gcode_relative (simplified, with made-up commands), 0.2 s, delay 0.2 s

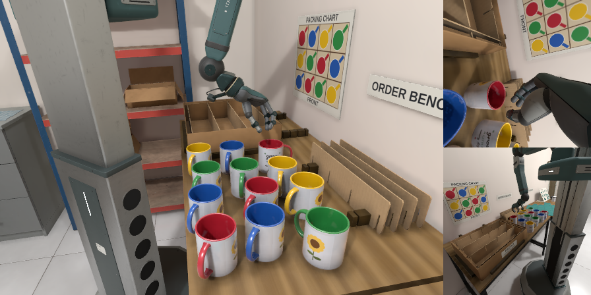R 243 -371 159, -22 -47 -86, 88 -48 4, 18, tips 15 30 124, 21 63 125, 4 63 125. Base. Camera -471 -694 442, 76 51 -41, 54 -84 -5

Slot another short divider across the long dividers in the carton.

G91 G1 X0.0 Y0.0 Z0.0 A0.0 B0.0 C0.0 S17.7
M100 (base) 30.7 0.1 0.5
